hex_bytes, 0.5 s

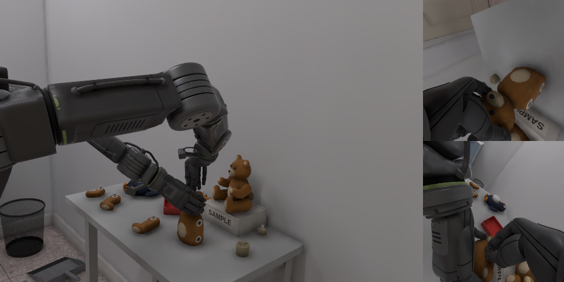R -30 398 1006, 0 100 0, -38 -1 93, 0, tips 12 35 104, 18 42 105, 4 40 104, -10 42 102, -24 44 92. L -32 441 1006, 54 43 72, -62 -38 69, 62, tips 12 -3 104, 17 -76 106, 3 -79 105, -11 -74 102, -24 -74 92. Base. Camera 562, 2 25 97, 100 -6 0

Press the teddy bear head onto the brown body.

8027FB824800800800FFF8078617D17FC7CF7ED8047EF7F88008008008008008008038027FF8008008006A3800800800800800800800800800800800800800800800800800800
